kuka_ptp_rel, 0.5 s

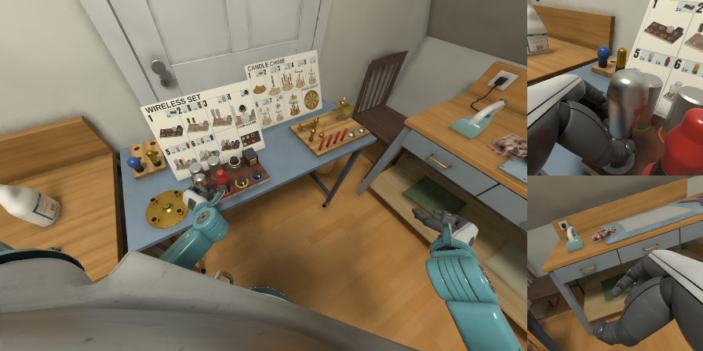R joints -11 33 -8 131 -23 -68 127, 450 -344 178, 81 21 -55, 25 -97 0, 25, tips 15 19 124, 15 75 126, 6 44 74. L joints -12 13 -19 115 -52 -79 137, 398 322 70, 74 11 -66, 9 -99 -6, 25, tips 16 -26 124, 21 -66 125, 4 -66 125. Torso joints 357. Base. Camera 122 20 625, 58 17 -80, 28 -96 0

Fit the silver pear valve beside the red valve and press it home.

R: GRIP(25.7)
L: PTP_REL {A1 -0.19, A2 0.23, A3 -0.05, A4 -1.38, A5 -0.10, A6 1.44, A7 1.11}
L: GRIP(9.9)
L: SET_index({index_x 0.4, index_y 1.1, index_z -0.5})
